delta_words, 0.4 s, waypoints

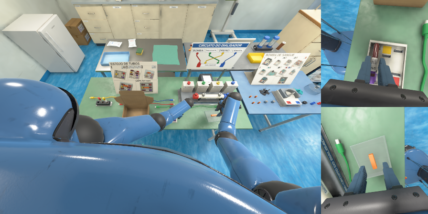R 473 799 379, 0 100 0, 0 0 -100, 40. L 88 851 355, -50 85 -15, 0 17 99, 21. Base. Camera 1714, 0 88 48, 100 0 0

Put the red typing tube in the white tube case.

R up 1 L left 51 up 38 away 6 tipaway 6 ccw 6 tipright 5 open 13 B500500500
